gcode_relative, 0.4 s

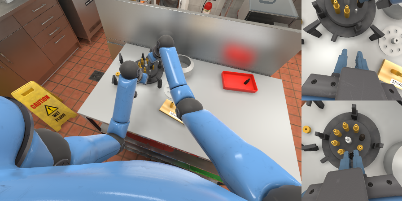R 702 137 1025, 33 35 -88, 72 -69 0, 11. L 549 159 1024, 48 -5 -88, -11 -99 0, 24. Base. Camera 97 14 1606, 50 11 -86, 21 -98 0

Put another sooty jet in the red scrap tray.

T1 G91 G1 X8.2 Y-78.3 Z22.3 A0.0 B-0.1 C-9.4 S0.0
T2 G91 G1 X-19.4 Y-54.5 Z-5.4 A-0.1 B0.0 C-6.8 S23.8
